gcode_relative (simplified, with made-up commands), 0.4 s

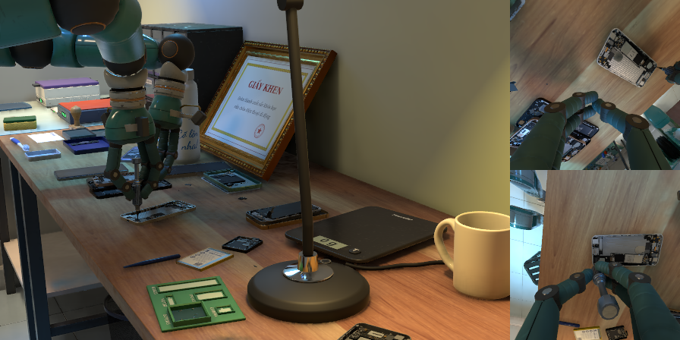R 500 -110 62, 0 0 -100, 95 31 0, 3, tips 0 -10 144, 12 8 146, -12 12 145. L 581 20 57, -28 -12 -95, -70 -65 29, 0, tips 0 4 145, 12 -4 146, -12 -5 146. Base. Camera 172 -1256 391, 43 87 -25, 90 -45 -2

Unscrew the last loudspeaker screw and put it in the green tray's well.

T1 G91 G1 X-1.0 Y-0.3 Z-0.1 A0.0 B-0.1 C11.4 S0.0
